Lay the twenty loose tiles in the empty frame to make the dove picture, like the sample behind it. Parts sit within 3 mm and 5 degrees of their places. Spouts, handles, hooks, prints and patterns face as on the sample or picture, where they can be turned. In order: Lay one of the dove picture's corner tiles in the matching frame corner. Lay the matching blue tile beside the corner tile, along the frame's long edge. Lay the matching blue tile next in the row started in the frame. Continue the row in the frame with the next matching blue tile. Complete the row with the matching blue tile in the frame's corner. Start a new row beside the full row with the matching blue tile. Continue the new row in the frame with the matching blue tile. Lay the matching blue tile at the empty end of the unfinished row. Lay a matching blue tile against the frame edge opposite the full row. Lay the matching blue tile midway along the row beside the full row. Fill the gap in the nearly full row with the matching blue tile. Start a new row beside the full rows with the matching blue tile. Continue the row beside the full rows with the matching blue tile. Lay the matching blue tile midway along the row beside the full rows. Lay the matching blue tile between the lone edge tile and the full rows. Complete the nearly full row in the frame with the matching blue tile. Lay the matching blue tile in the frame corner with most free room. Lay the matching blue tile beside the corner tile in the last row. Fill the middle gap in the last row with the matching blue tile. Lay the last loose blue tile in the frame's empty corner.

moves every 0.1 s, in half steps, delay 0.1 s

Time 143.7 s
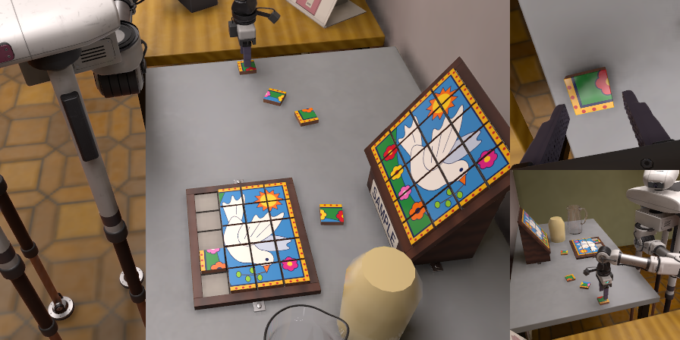C547 R494732577500600500514500401059e407685600

R502530502
R500522500
R498514500
R500506500
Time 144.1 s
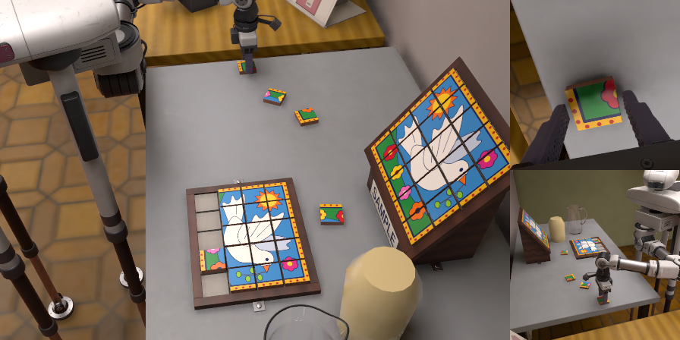C547 R495738578500600500514500401059e407688600

R500502500
R500500500500498500487
hold
R500500500500500500500
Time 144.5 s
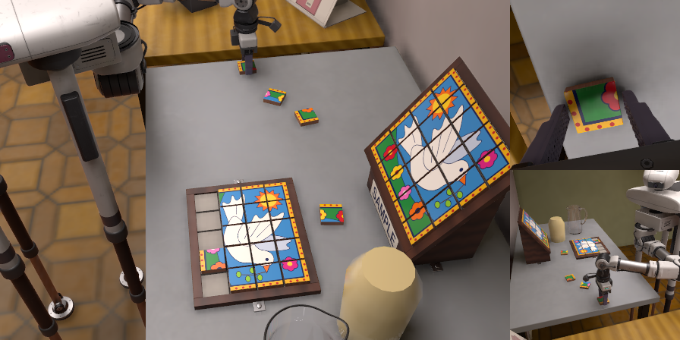C547 R495739578500600500515500401059e407688600

hold
hold
hold
hold
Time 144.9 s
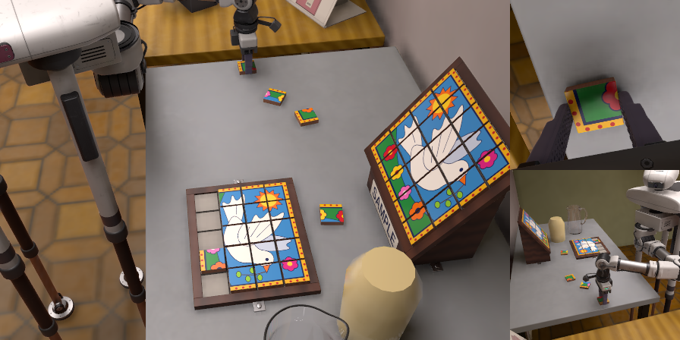C547 R495739578500600500515500401050e407688600

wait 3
R500480500
R499460496
R499460480
R500474460
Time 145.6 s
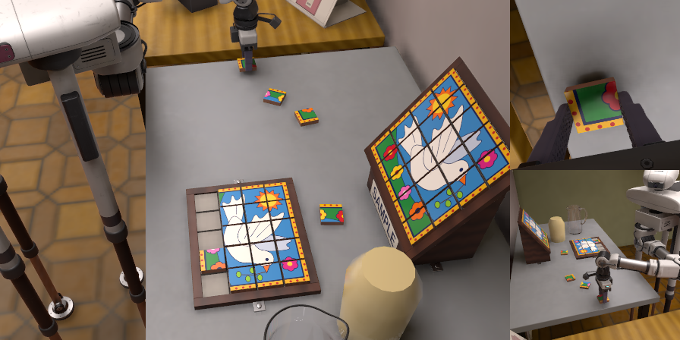C547 R495734578500600500515500401050e408685600

R499482429
R497484403
R497486385
R494488380e561484499
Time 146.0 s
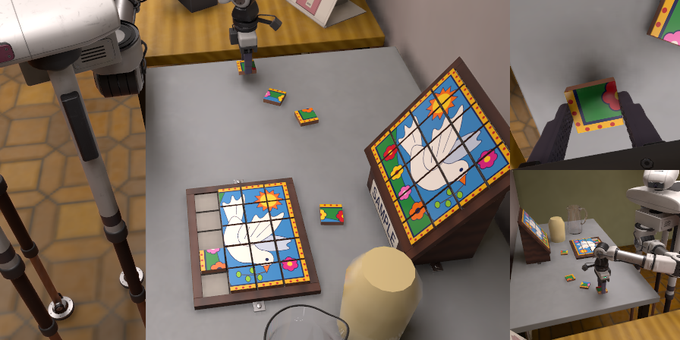C547 R495730564500600500515500401050e412682600

R489490378500502500500
R488492378
R488496378
R486496379
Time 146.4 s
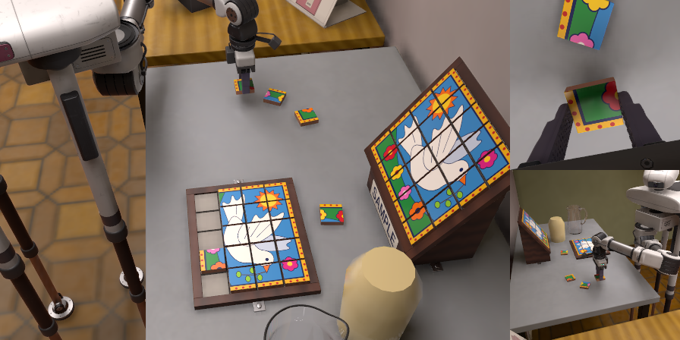C547 R493728538501600501514501401050e426677599

R484498379
R482498379e607472461
R479500378
R478502380
